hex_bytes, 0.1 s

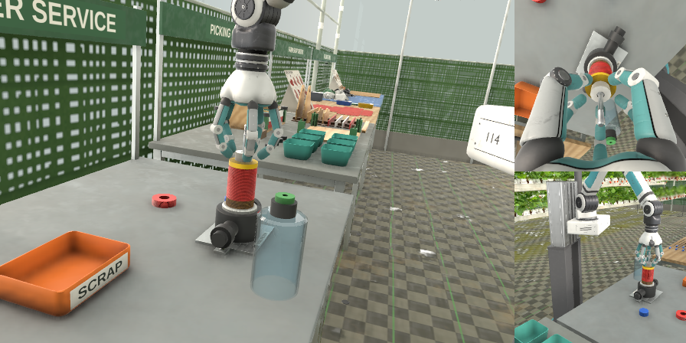R -9 174 775, 0 100 0, 74 0 -68, 50, tips 0 -33 146, 32 -11 146, 20 27 146, -19 26 146, -30 -10 146. Base. Camera 353, 2 27 96, 100 -9 0

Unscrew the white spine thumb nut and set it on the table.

8107FF80B800800800AF1800800800800800800800800800800800800800800800800800800
